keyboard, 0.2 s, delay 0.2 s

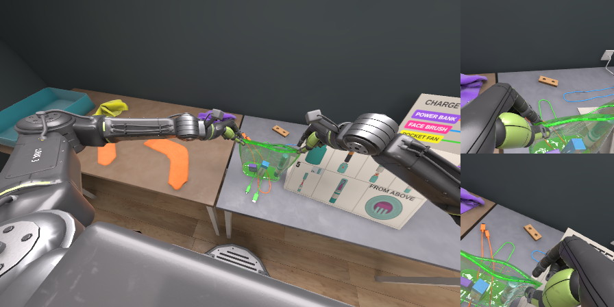R 237 396 336, -27 96 9, 31 0 95, 7, tips 15 32 124, 15 63 125, 6 43 74, -10 41 66, -22 39 59. L 44 434 399, 68 71 -17, -25 0 -97, 0, tips 19 -40 126, 16 -52 126, 6 -45 63, -10 -43 56, -22 -42 50. Base. Camera 617, 0 79 62, 100 0 0

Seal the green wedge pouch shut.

R> x1
